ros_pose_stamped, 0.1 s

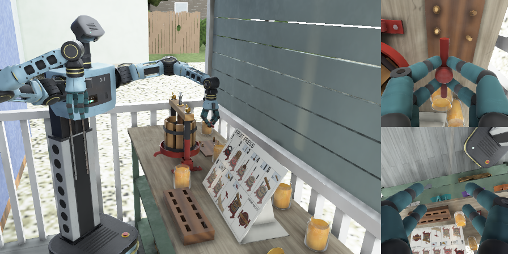R 388 -332 390, 0 0 -100, -62 79 0, 57, tips 19 -37 131, 19 37 132, -19 36 131, -19 -36 131. L 529 421 165, 1 -1 -100, 62 78 0, 4, tips 18 10 129, 19 -11 130, -19 -11 130, -19 10 130. Base. Camera 1302 -1067 742, -49 81 -34, 85 52 2
right_pose: {position: {x: 0.3883, y: -0.3316, z: 0.3896}, orientation: {x: 0.327, y: -0.945, z: 0.000, w: 0.000}}
right_gripper: {position: 0.0572}
right_thumb: {thumb_x: 0.0186, thumb_y: -0.0366, thumb_z: 0.1312}
right_index: {index_x: 0.0186, index_y: 0.0368, index_z: 0.1315}
right_middle: {middle_x: -0.0186, middle_y: 0.0360, middle_z: 0.1309}
right_ring: {ring_x: -0.0186, ring_y: -0.0362, ring_z: 0.1307}
left_pose: {position: {x: 0.5285, y: 0.4212, z: 0.1652}, orientation: {x: 0.331, y: 0.944, z: -0.001, w: 0.006}}
left_gripper: {position: 0.0044}
left_thumb: {thumb_x: 0.0184, thumb_y: 0.0098, thumb_z: 0.1294}
left_index: {index_x: 0.0186, index_y: -0.0109, index_z: 0.1303}
left_middle: {middle_x: -0.0186, middle_y: -0.0108, middle_z: 0.1302}
left_ring: {ring_x: -0.0186, ring_y: 0.0098, ring_z: 0.1303}
base: {forward: 0.0000, left: 0.0000, turn_left: 0.000}

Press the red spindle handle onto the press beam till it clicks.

right_pose: {position: {x: 0.3884, y: -0.3319, z: 0.3895}, orientation: {x: 0.327, y: -0.945, z: 0.000, w: -0.001}}
right_gripper: {position: 0.0568}
right_thumb: {thumb_x: 0.0186, thumb_y: -0.0364, thumb_z: 0.1312}
right_index: {index_x: 0.0186, index_y: 0.0369, index_z: 0.1315}
right_middle: {middle_x: -0.0186, middle_y: 0.0363, middle_z: 0.1309}
right_ring: {ring_x: -0.0186, ring_y: -0.0366, ring_z: 0.1307}
left_pose: {position: {x: 0.5213, y: 0.3838, z: 0.2345}, orientation: {x: 0.335, y: 0.942, z: -0.002, w: 0.001}}
left_gripper: {position: 0.0000}
left_thumb: {thumb_x: 0.0185, thumb_y: -0.0177, thumb_z: 0.1118}
left_index: {index_x: 0.0186, index_y: 0.0295, index_z: 0.0976}
left_middle: {middle_x: -0.0186, middle_y: 0.0296, middle_z: 0.0975}
left_ring: {ring_x: -0.0186, ring_y: -0.0308, ring_z: 0.0968}
